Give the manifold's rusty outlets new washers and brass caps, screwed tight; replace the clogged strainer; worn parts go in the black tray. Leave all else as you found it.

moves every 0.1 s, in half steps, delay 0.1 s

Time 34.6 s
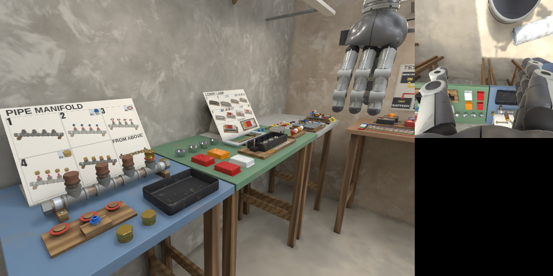C516 R587510377500600500432500426153t500408676i530590678m500590678r470590678e613479291

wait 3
Re503488494
Re505480493
Re506476490
R500502500e506474490
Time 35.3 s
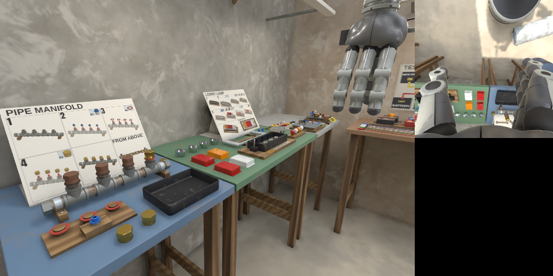C516 R587509378500600500433500426153t500408676i530590678m500590678r470590678e613476289

Re505470488
Re505466488
R500500500e506462487
Re506458487
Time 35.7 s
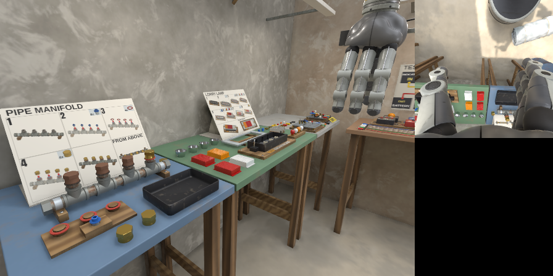C516 R587510377500600500433500426153t500408676i530590678m500590678r470590678e614471288

Re505458488
Re506456490
Re506454490
Re504454491
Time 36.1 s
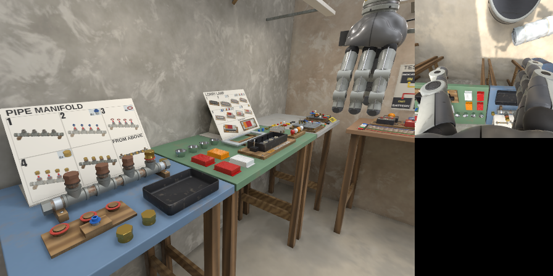C516 R587510378500600500433500426153t500408676i530590678m500590678r470590678e615462285

Re504456491
Re503456494
Re504456495
Re504456495
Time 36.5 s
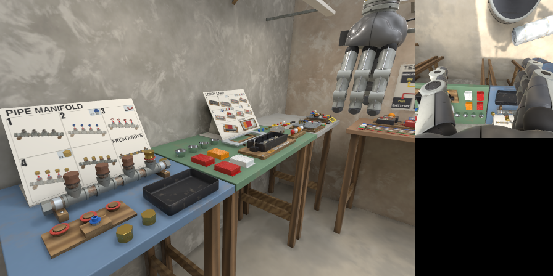C516 R587510378500600500433500426153t500408676i530590678m500590678r470590678e616449284

Re502458496
Re502458496
Re502458499
Re502458499
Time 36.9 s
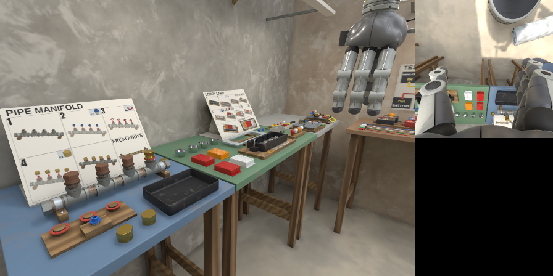C516 R587510378500600500433500426153t500408676i530590678m500590678r470590678e617443283

Re503458501
Re503458501
Re501460502
Re501462502
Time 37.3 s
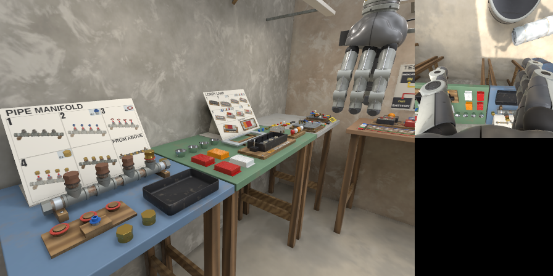C516 R587510378500600500433500426153t500408676i530590678m500590678r470590678e617433284

Re502468503
R500498500e501476502
Re501482502
Re501484502
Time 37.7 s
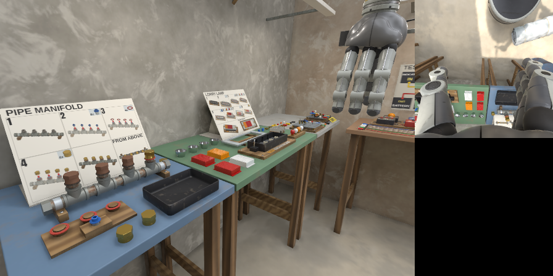C516 R587510378500600500432500426153t500408676i530590678m500590678r470590678e617426285

hold
Re500490500
hold
hold
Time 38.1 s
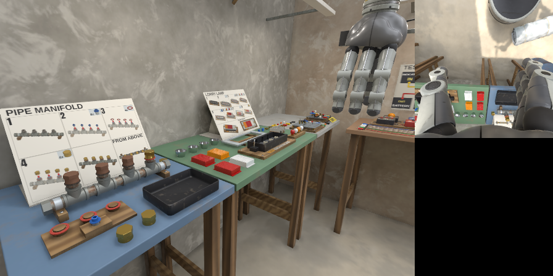C516 R587510378500600500433500426153t500408676i530590678m500590678r470590678e617424285

hold
hold
B500500498
B500500493
B499500485
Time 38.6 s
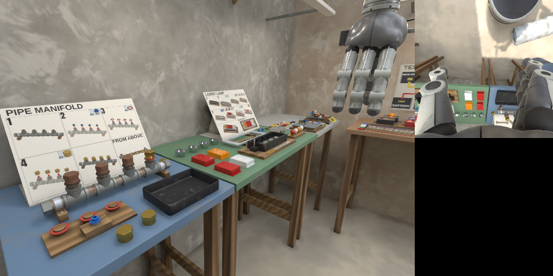C516 R587510378500600500432500426153t500408676i530590678m500590678r470590678e618424285

R502498499 B498500477
B498500469
R503498501 B498500461
B498500453
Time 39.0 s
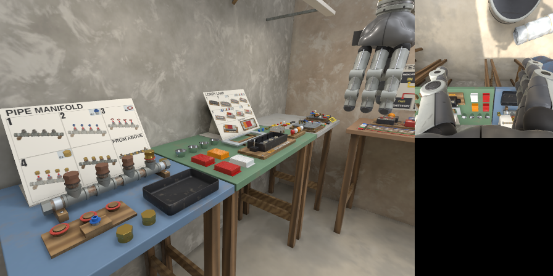C516 R600509380500600500427500432153t500408676i530590678m500590678r470590678e623423285

R503500501 B497500447
B496500441
B496500435
R502500499 B496500430
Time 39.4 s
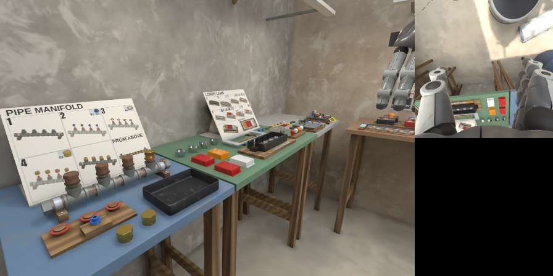C516 R622509382500600500418500443153t500408676i530590678m500590678r470590678e631424285

B496500427
B496500423
B496500420
B495500419
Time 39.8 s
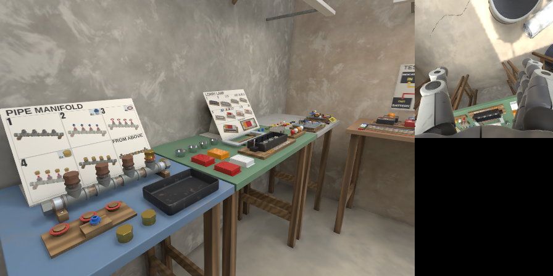C516 R657510378500600500407500463153t500408676i530590678m500590678r470590678e644424282

B495500419
B495500418
B495500419
B495500421
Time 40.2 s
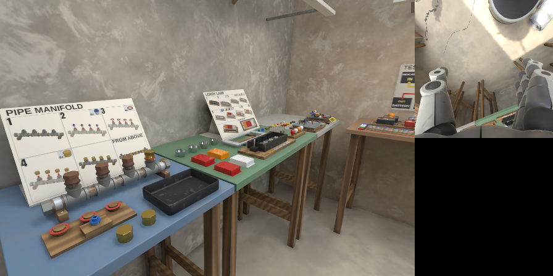C516 R699510363500600500400500490153t500408676i530590678m500590678r470590678e661424273

B496500424
B496500427
B496500431
B496500436
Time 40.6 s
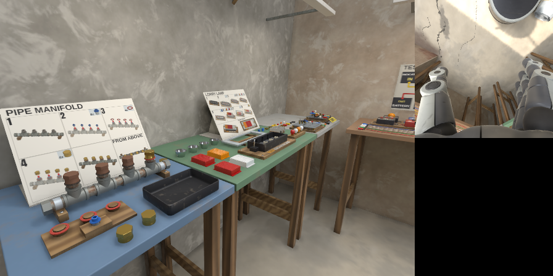C516 R725510345500600500401500510153t500408676i530590678m500590678r470590678e668424266

B497500442
B497500449
B497500456
R498500501 B497500462
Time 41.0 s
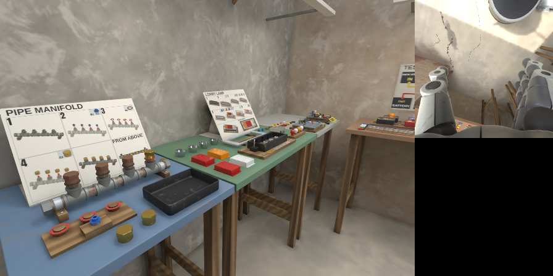C516 R747510323500600500405500530153t500408676i530590678m500590678r470590678e676424255

B498500470
R499500503 B499500478
B499500487
R498498504
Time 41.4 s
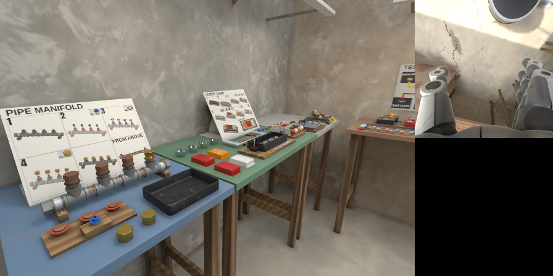C516 R754510313500600500407500537153t500408676i530590678m500590678r470590678e678424252

R498498501
hold
hold
hold
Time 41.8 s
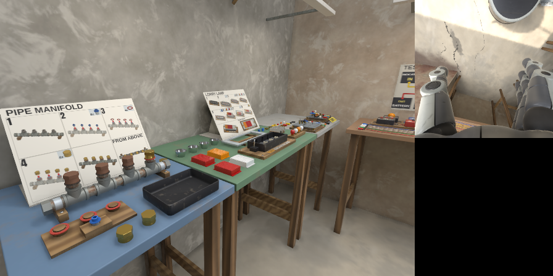C516 R754509312500600500408500538153t500408676i530590678m500590678r470590678e678424252

hold
hold
B503500503
B507500510
B512500518
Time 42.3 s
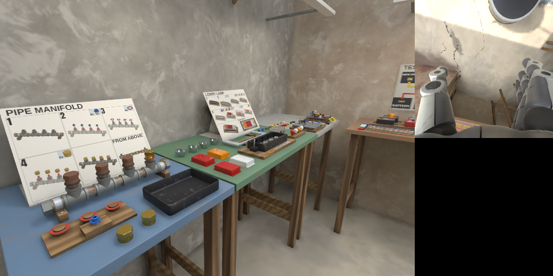C516 R754509313500600500407500538153t500408676i530590678m500590678r470590678e678424253

B517500525
R499500503 B523501532
B528501539
B532501544
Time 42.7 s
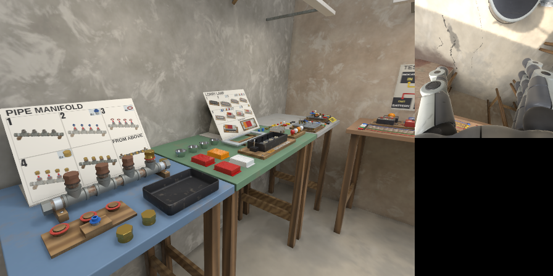C516 R749509331500600500404500530153t500408676i530590678m500590678r470590678e678424267

R498500501 B536502551
B540502557
R498500504 B543503560
B547503565
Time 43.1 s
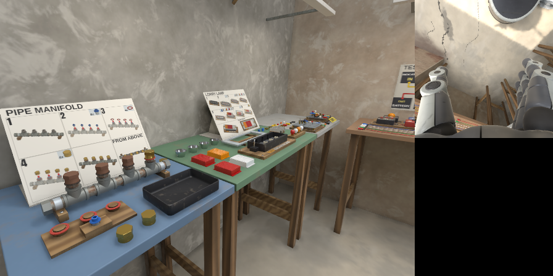C516 R735509364500600500401500514153t500408676i530590678m500590678r470590678e675424290

B550503568
R498500501 B553504572
B555504576
B557504577
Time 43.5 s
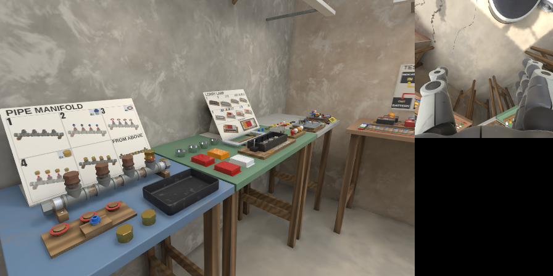C516 R708509405500600500400500492153t500408676i530590678m500590678r470590678e665424321

B559505580
B559505582
B559505580
B560505581
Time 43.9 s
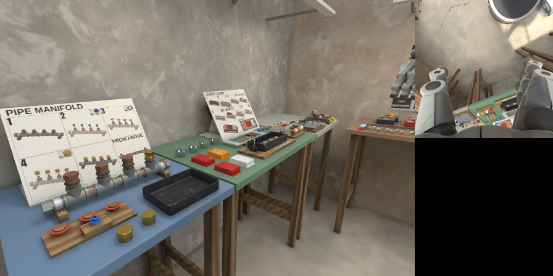C516 R667510443500600500405500468153t500408676i530590678m500590678r470590678e646424351

B560505581
B559505580
B557505578
B556504575
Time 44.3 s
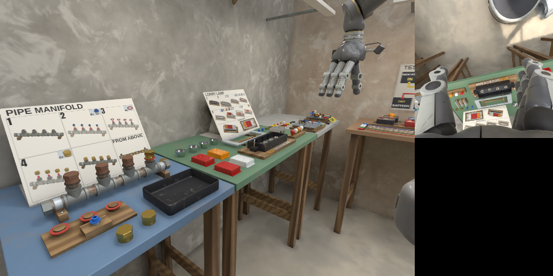C516 R623510468500600500415500448153t500408676i530590678m500590678r470590678e627424371

B554504572
B551504570
B547504566
B544503560
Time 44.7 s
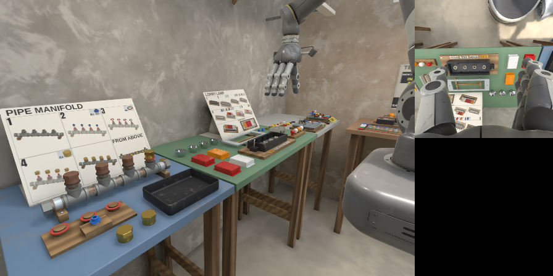C516 R568510484500600500431500428153t500408676i530590678m500590678r470590678e593424392

B541503555
B537503550
B533502545
R502498499 B529502537
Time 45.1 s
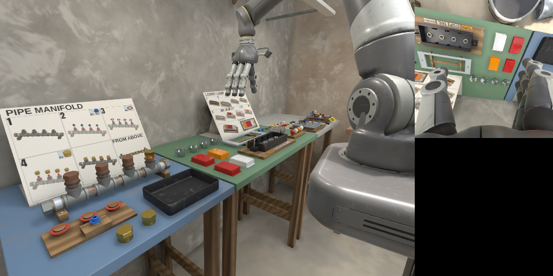C516 R529510485500600500444500417153t500408676i530590678m500590678r470590678e571424399

B524502531
R503500501 B519501524
B514501517
R505498502 B509501512
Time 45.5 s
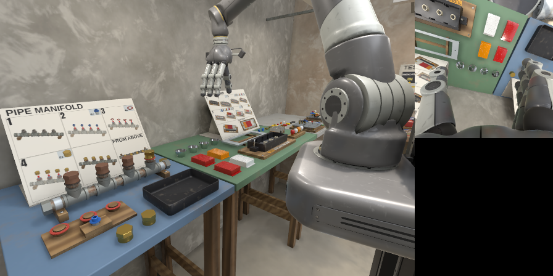C516 R508509484500600500452500412153t500408676i530590678m500590678r470590678e560424402

B504501506
hold
R502500499
hold
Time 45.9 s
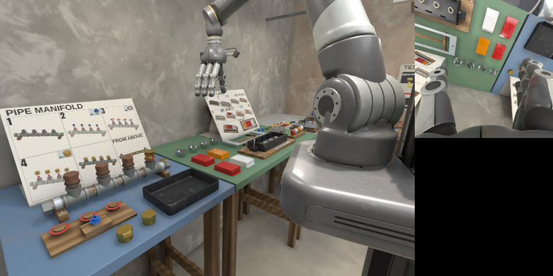C516 R506509484500600500453500412153t500408676i530590678m500590678r470590678e558424402

hold
hold
hold
hold
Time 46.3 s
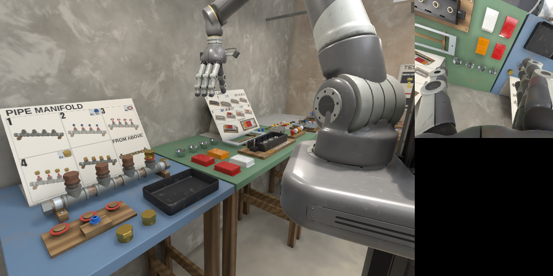C516 R505509484500600500454500411153t500408676i530590678m500590678r470590678e558424402

R487504482500512500500t500506500i500494500m500494500r500494500 B500500500
R473510460500524500500t500512500i500488500m500488500r500488500
R455514436500532500500i500489500m500489500r500489500
R443516420500536500500t500510499i500490499m500490499r500490499
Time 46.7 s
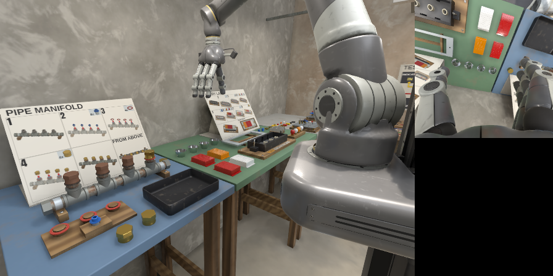C516 R502511480500600500446500416148t500413677i530584679m500584679r470584679e558423400

R436518408500538500500t500508499i500490499m500490499r500490499
R434520404500536500500t500507500i500489500m500489500r500489500
R433520402500534500500t500506500i500488500m500488500r500488500
R434520404498534501500t500507500i500488500m500488500r500488500
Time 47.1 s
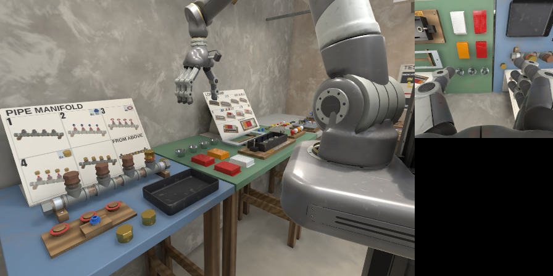C516 R489515461500600500424500435123t500424676i530570678m500570678r470570678e554420391

R434520404498534501500t500507500i500488500m500488500r500488500
R432520405500532500500t500508499i500488500m500488500r500488500
R431520403500532500500t500509499i500495500m500495500r500495500
R431522403498534501500t500510500i500495500m500495500r500495500
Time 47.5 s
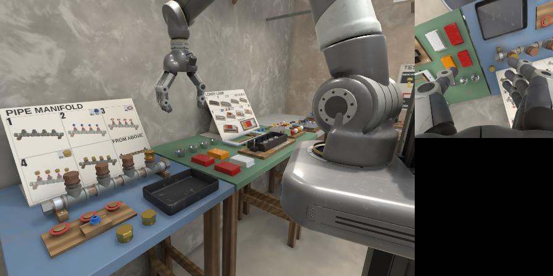C516 R472520437501600501409501459099t500433676i530555678m500555678r470555678e549419385

R432522405499536503500t500510500i500497500m500497500r500497500
R435524406499538503500t500511500
R439524408498542501500t500506500i500495500m500495500r500495500
R443526420498544501500t500501500i500499500m500499500r500499500
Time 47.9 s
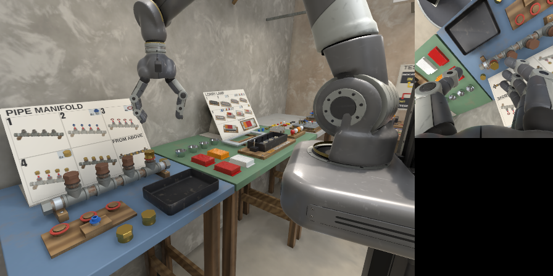C516 R457525416500600500401500487085t500444676i530551678m500551678r470551678e542420383

R457524441501546502500t500504500i500497500m500497500r500497500
R475520464501544502500t500502500i500501500m500501500r500501500
R488510484498526501500
Rt500501500
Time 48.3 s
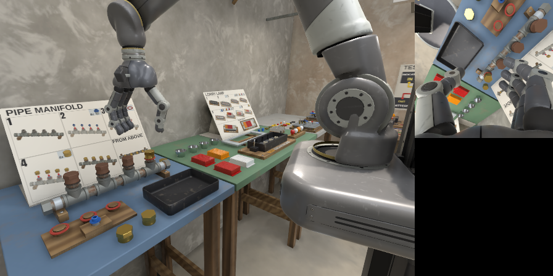C516 R449530405501600501401500517080t500446676i530549678m500549678r470549678e537422382

hold
hold
R497506502501542502500t500504500i500496500m500496500r500496500
R491512508501584502500t500512500i500488500m500488500r500488500
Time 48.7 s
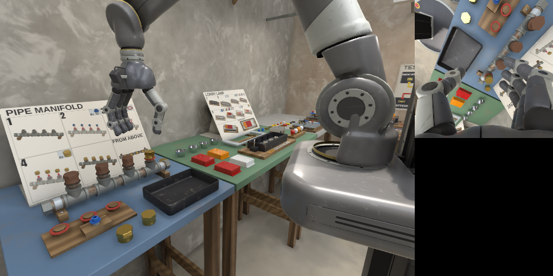C516 R449530404500600500403500525080t500447676i530550678m500550678r470550678e536422382

R485516511500596500500t500512500i500488500m500488500r500488500e482508505
R482516513500596500500t500512500i500488500m500488500r500488500
R480516514500600500500t500502500i500499500m500499500r500499500
R479518512501602502500t500511498i500494499m500494499r500494499
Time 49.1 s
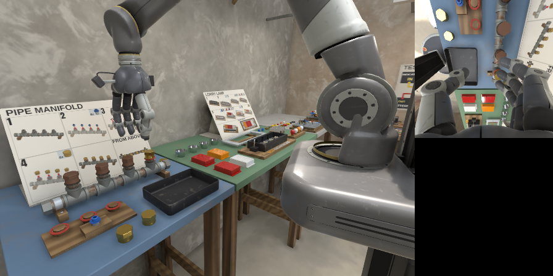C516 R445534407500600500445500583056t500459676i530538678m500538678r470538678e531424382

R477520513501602502500t500505500i500496500m500496500r500496500
R477522516501602502500t500510498i500494499m500494499r500494499
R477522516500602500500t500500501i500499500m500499500r500499500
R478522515500600500500t500500501
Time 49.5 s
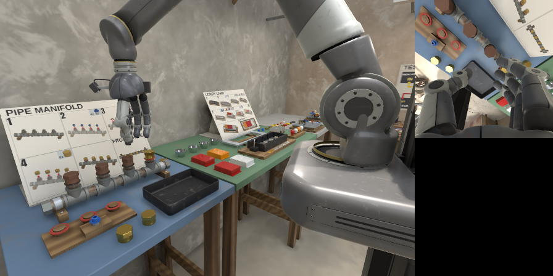C516 R440538410500600500520500598044t500466675i530533678m500533678r470533678e524428381

R480520514501600502500t500498501i500500501m500500501r500501501
R482520513501602502500
R483522510501602502500
R484522509501602502500r500499500
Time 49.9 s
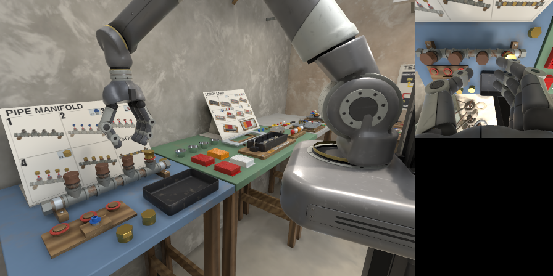C516 R436543413500600500583500555046t500464676i530533678m500533678r470534678e517431379

R490520506500602500500e481512488
R496516505500600500500e484510488
R498510504500566500500
R500504500501524502500
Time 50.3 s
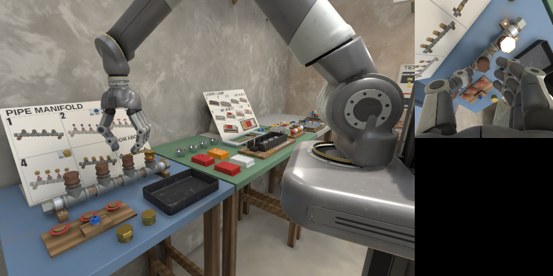C516 R434547414500600500599500484046t500464676i530533678m500533678r470534678e513433376

R500500500503504501500
hold
hold
R501514497
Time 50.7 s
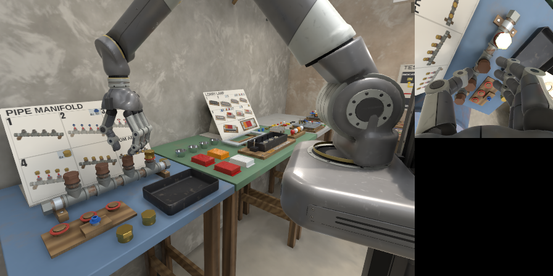C516 R434547414500600501598500479046t500464676i530533678m500533678r470534678e514433376

R500528496
R500530496
R499526498
R500524500
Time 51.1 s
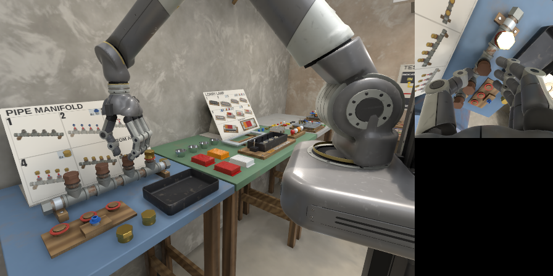C516 R434552413500600501598500480046t500464676i530533678m500533678r470534678e511435376

R500522500
R500514500
hold
hold
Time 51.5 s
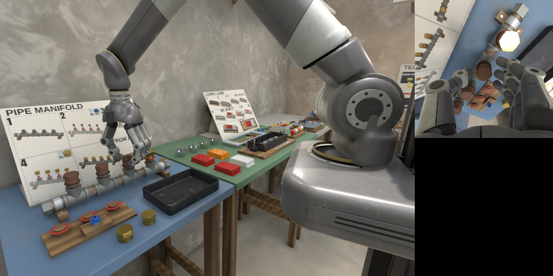C516 R434556413500600500598500480046t500464676i530533678m500533678r470534678e510436377

Rt500504500i500495500m500495500r500495500
Rt500512500i500487500m500487500r500488500
Rt500512500r500488500
Rt500505499i500497499m500497499r500498499
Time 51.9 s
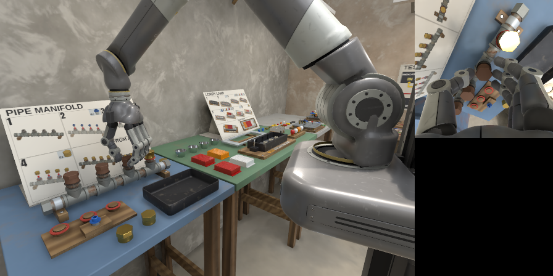C516 R434556413500600501598500480033t500470676i530526679m500526679r470527678e510436377

Rt500511496i500496498m500494497r500496498
Rt500522491i500492496m500488495r500491496
Rt500527488i500488496m500484495r500487496
Ri500490496m500483494
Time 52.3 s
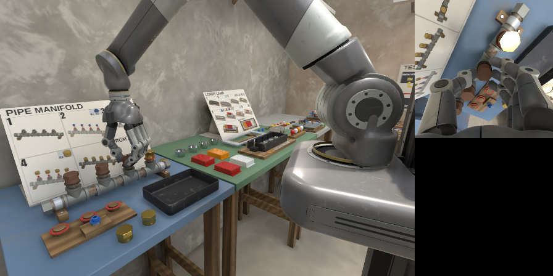C516 R433556413500600501598500480027t500476675i530516675m500526678r470517675e510436377

Rt500526489i500491498m500479494r500492498
Rm500478493r500495499
hold
R506498499500498500500t500524490i500499500m500477493
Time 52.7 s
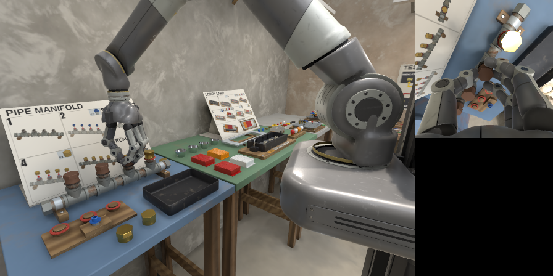C516 R433556414500600501598500480027t500478675i530508673m500527678r470509673e510436377

R506498499500482500500t500525489
R506498499498464501500
R506498499498454501500
R507498501500452500500
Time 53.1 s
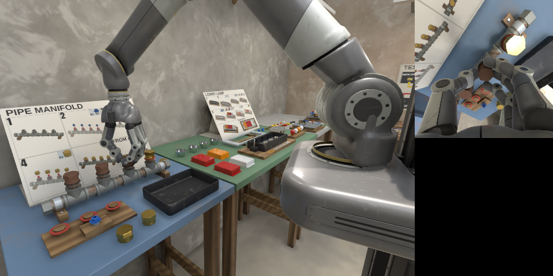C516 R433556413500600500600500502027t500478675i530508673m500528679r470508673e510436378

R507498501500452500500
R507498501500448500500t500519493m500481495
R507498501500426500500t500506498m500493499
R508500502500402500500t500499500i500501500m500501500r500501500
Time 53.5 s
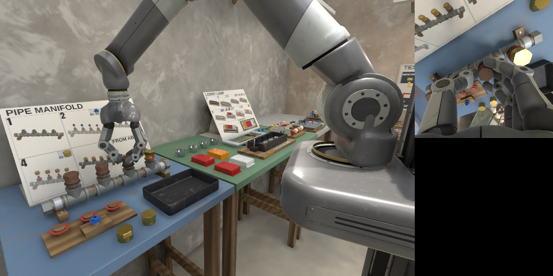C516 R433556413500600500590500544028t500477675i530508673m500528679r470508673e512436381

R506500503500392500500t500499500i500502500r500502500e516498537
R505500504498390501500
R502500503498390501500i500501500
R503500501500390500500t500502499
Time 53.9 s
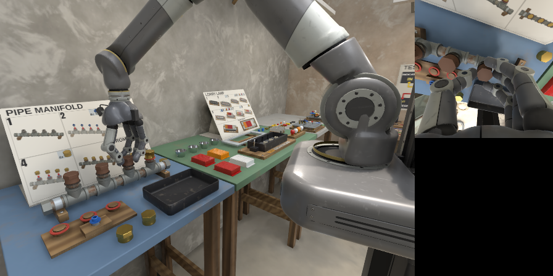C516 R433556413500600500538500592032t500474676i530509673m500529679r470510673e514436387

R504500502500390500500
R504500502500390500500t500503499
R502500503500392500500
R502500503500394500500t500504498
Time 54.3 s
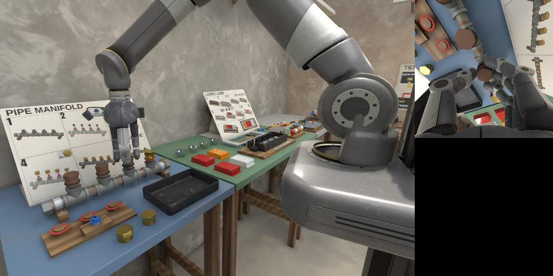C516 R434556413500600500449500586033t500474675i530509673m500530679r470510673e517437394

R502500503500396500500t500505498
R500500504500396500500e510510534
R500500504500396500500t500505498
R498500505500396500500t500506498
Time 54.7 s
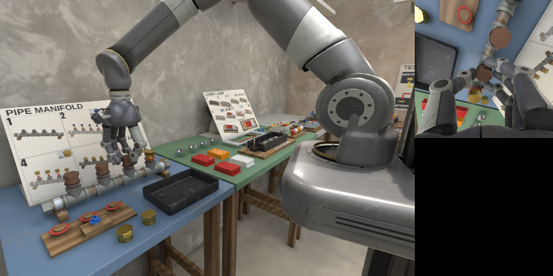C516 R434556413500600500406500533033t500474675i530509673m500530679r470510673e518438398

R498500504500396500500
R497498502500396500500t500507498
R497498502500394500500
R496498500500394500500
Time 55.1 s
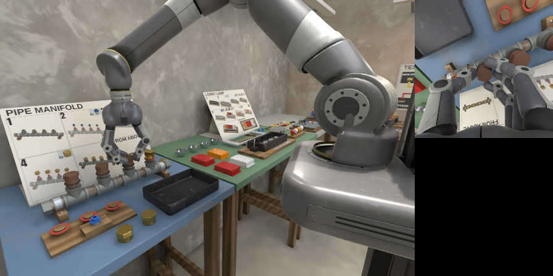C516 R434556413500600500410500456032t500474675i530509673m500530679r470510673e520439404

R496500500500396500500t500507498e508514530
R496500498500396500500t500508498
R496498498500394500500
R495498496500396500500
